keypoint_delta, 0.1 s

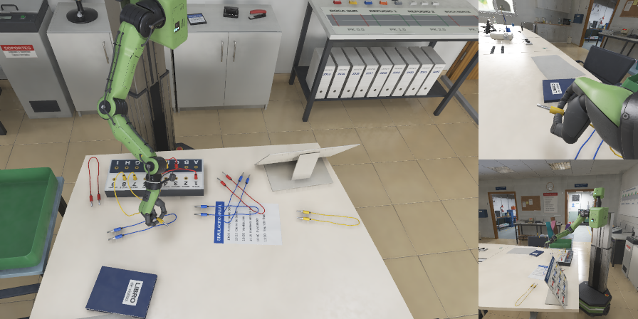R -210 1195 646, 36 89 -26, -58 0 -81, 2, tips 18 34 106, 18 59 108, 7 44 67, -10 42 59. Base. Camera 1358, 6 77 63, 100 -8 0

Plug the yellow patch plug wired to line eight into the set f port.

R500479499497500498502501505t500501499i500497499m500500500r500500499 B500500500
